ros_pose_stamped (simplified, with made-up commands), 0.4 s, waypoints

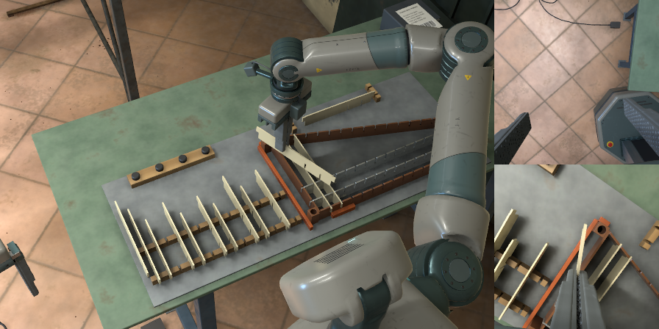R 566 -325 111, 0 1 -100, 22 -97 -1, 2. L 505 364 238, 0 0 -100, 0 -100 0, 128. Base. Camera -139 324 1257, 49 -38 -79, -61 -79 0
right_pose: {position: {x: 0.5660, y: -0.3251, z: 0.1113}, orientation: {x: -0.994, y: -0.112, z: -0.003, w: 0.003}}
right_gripper: {position: 0.0019}
left_pose: {position: {x: 0.5050, y: 0.3642, z: 0.2382}, orientation: {x: 1.000, y: 0.000, z: -0.001, w: 0.001}}
left_gripper: {position: 0.1280}
base: {forward: 0.0000, left: 0.0000, turn_left: 0.000}

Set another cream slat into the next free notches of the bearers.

right_pose: {position: {x: 0.5336, y: -0.4094, z: 0.0969}, orientation: {x: -0.997, y: 0.083, z: -0.001, w: 0.002}}
right_gripper: {position: 0.0000}
left_pose: {position: {x: 0.5050, y: 0.3640, z: 0.2383}, orientation: {x: 1.000, y: 0.000, z: -0.001, w: 0.000}}
base: {forward: 0.0000, left: -0.0001, turn_left: 0.000}
